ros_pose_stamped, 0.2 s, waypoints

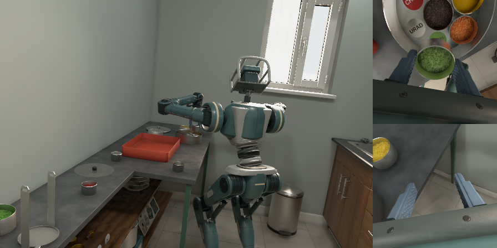R 495 -122 159, 76 10 -64, 14 -99 1, 64. L 404 160 126, -1 0 -100, 17 -99 0, 59. Base. Camera -1479 960 545, 91 -36 -20, -34 -93 10
right_pose: {position: {x: 0.4951, y: -0.1219, z: 0.1587}, orientation: {x: -0.902, y: -0.064, z: -0.425, w: 0.027}}
right_gripper: {position: 0.0638}
left_pose: {position: {x: 0.4037, y: 0.1597, z: 0.1261}, orientation: {x: -0.996, y: -0.086, z: 0.004, w: 0.002}}
left_gripper: {position: 0.0590}
base: {forward: 0.0000, left: 0.0000, turn_left: 0.000}

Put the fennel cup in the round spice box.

right_pose: {position: {x: 0.4951, y: -0.1218, z: 0.1588}, orientation: {x: -0.902, y: -0.064, z: -0.425, w: 0.027}}
left_pose: {position: {x: 0.4031, y: 0.1524, z: 0.1134}, orientation: {x: -0.995, y: -0.096, z: 0.003, w: 0.002}}
left_gripper: {position: 0.0512}
base: {forward: -0.0002, left: 0.0001, turn_left: 0.000}
